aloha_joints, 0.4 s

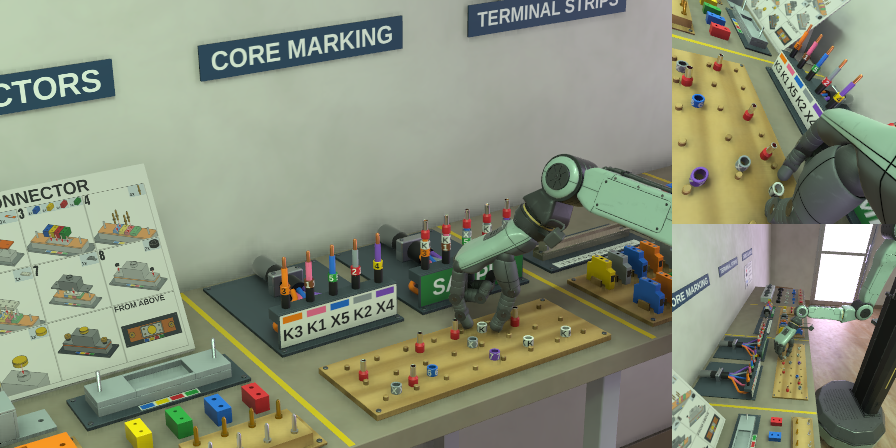R joints 1 3 91 24 -65 -38, 571 80 19, -2 4 -100, 84 53 0, 12, tips 19 34 148, 21 78 150, 8 52 89, -13 49 80. Torso joints 761. Base. Camera -477 1261 804, 71 -60 -37, -65 -76 -3
[0.026, 0.053, 1.587, 0.415, -1.129, -0.656, 0.10, 0.019, 0.034, 0.148, 0.021, 0.078, 0.150, 0.008, 0.052, 0.089, -0.013, 0.049, 0.080, 0.761, 0.000, 0.000, 0.000]

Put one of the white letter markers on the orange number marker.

[0.026, 0.051, 1.585, 0.415, -1.127, -0.659, 0.00, 0.019, 0.042, 0.148, 0.022, 0.069, 0.150, 0.008, 0.052, 0.089, -0.013, 0.049, 0.080, 0.761, 0.000, 0.000, -0.001]
